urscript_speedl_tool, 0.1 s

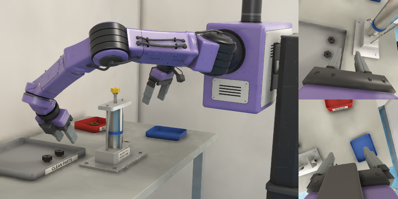R 27 365 1874, -29 94 20, 56 0 83, 94. L -250 427 1518, 29 75 59, 91 -2 -42, 42. Base. Camera 1348, 1 19 98, 100 -3 0

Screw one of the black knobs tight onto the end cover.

speedl(in_tool([0.000, 0.000, 0.000, 0.00, 0.00, 0.00]), a=5) # right
rq_move(0) # right
speedl(in_tool([-0.028, -0.165, 0.071, 0.04, -1.53, 0.02]), a=5) # left
rq_move(142) # left
set_base([0.000, 0.000, 0.00])
